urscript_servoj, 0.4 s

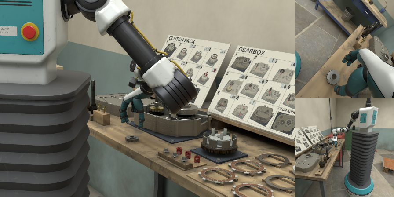R joints -21 44 127 56 -63 -28, 318 -268 73, 1 0 -100, 65 76 0, 65, tips 15 7 124, 24 87 126, 6 87 126, -10 41 66, -22 39 59. Torso joints 453. Base. Camera -1245 -417 534, 97 6 -23, 7 -100 3
servoj([-0.3724, 0.7676, 2.2230, 0.9857, -1.1013, -0.4826])
rq_move(83)
set_thumb([0.015, 0.007, 0.124])
set_index([0.024, 0.087, 0.126])
set_middle([0.006, 0.087, 0.126])
set_ring([-0.010, 0.041, 0.066])
set_little([-0.022, 0.039, 0.059])
set_torso([0.453])
set_base([0.000, 0.000, 0.0000])

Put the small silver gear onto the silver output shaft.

servoj([-0.3609, 0.6823, 2.1616, 0.9576, -1.1177, -0.5659])
rq_move(99)
set_thumb([0.015, 0.010, 0.124])
set_index([0.023, 0.085, 0.126])
set_middle([0.006, 0.084, 0.126])
set_little([-0.021, 0.039, 0.059])
set_base([0.000, 0.000, 0.0001])
